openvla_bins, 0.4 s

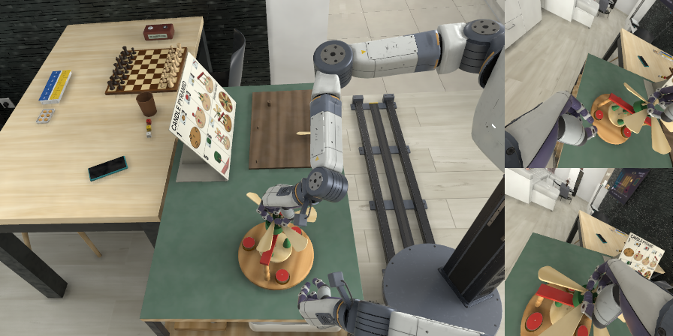R 56 142 1028, -6 69 73, -89 -37 28, 0, tips 18 36 106, 20 53 108, 7 44 65, -10 42 58, -22 41 53. L 141 277 917, 5 -27 96, 83 -53 -19, 0, tips 15 -37 124, 16 -57 126, 6 -44 74, -10 -40 66, -22 -39 59. Base. Camera 1084, -9 -64 -77

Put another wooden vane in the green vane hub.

129 128 128 123 98 92 0 128 128 128 128 128 128 128 128 128 128 128 128 128 128 128 128 128 128 128 128 128 0 128 128 128 128 128 128 128 128 128 128 128 128 128 128 128 128 128 128
